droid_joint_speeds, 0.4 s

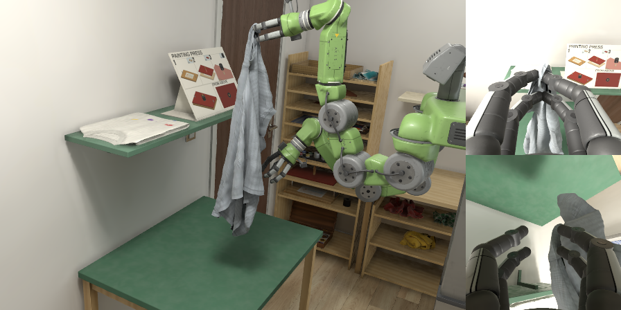R joints -14 5 53 81 154 123 30, 605 5 1210, 52 42 -75, -64 77 -1, 41, tips 18 -29 147, 18 28 146, -18 28 147, -18 -28 147. L joints -9 73 69 35 39 -132 139, 610 151 1749, 95 0 -31, 0 -100 0, 0, tips 16 3 147, 18 -13 148, -18 -6 147, -18 3 147. Torso joints 834. Base. Camera -59 1513 1854, 45 -83 -33, -87 -49 5

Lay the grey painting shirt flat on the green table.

[-0.19, -0.16, -0.21, 0.29, 0.00, -0.53, 0.63, 0.66, 0.000, 0.000, 0.000, 0.000, 0.000, 0.000, 0.000, 0.000, 0.000, 0.000, 0.000, 0.000, 0.00, 0.00, 0.00, 0.00, 0.00, 0.00, 0.00, 1.00, 0.000, 0.000, 0.000, 0.000, 0.000, 0.000, 0.000, 0.000, 0.000, 0.000, 0.000, 0.000, 0.000, 0.000, 0.000, 0.000]
